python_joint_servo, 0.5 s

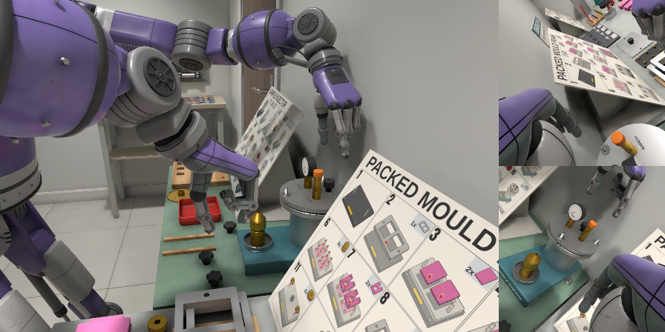R joints 113 68 -115 123 56 -41 41, 441 -197 176, 0 0 -100, 87 49 0, 21, tips 15 22 124, 15 72 125, 6 43 74, -10 40 66. L joints 93 8 -60 47 83 -69 -48, 631 -22 234, 10 2 -100, -24 97 0, 44, tips 14 -7 126, 14 -89 127, 6 -43 74, -10 -40 66. Torso joints 492. Base. Camera 474 -617 423, 0 93 -37, 100 0 0
right.servo_j([1.971, 1.187, -2.007, 2.153, 0.970, -0.716, 0.717])
right.gripper.move(0.021)
right.move_thumb(0.015, 0.022, 0.124)
right.move_index(0.015, 0.072, 0.125)
right.move_middle(0.006, 0.043, 0.074)
right.move_ring(-0.010, 0.040, 0.066)
left.servo_j([1.623, 0.146, -1.049, 0.826, 1.448, -1.203, -0.838])
left.gripper.move(0.044)
left.move_thumb(0.014, -0.007, 0.126)
left.move_index(0.014, -0.089, 0.127)
left.move_middle(0.006, -0.043, 0.074)
left.move_ring(-0.010, -0.040, 0.066)
torso.move(0.492)
base.move(0.000, 0.000, 0.000)

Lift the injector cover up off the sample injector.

right.move_thumb(0.014, 0.021, 0.124)
right.move_index(0.015, 0.073, 0.125)
right.move_ring(-0.010, 0.041, 0.066)
left.gripper.move(0.072)
left.move_thumb(0.015, 0.012, 0.123)
left.move_index(0.015, -0.106, 0.123)
left.move_ring(-0.010, -0.041, 0.065)
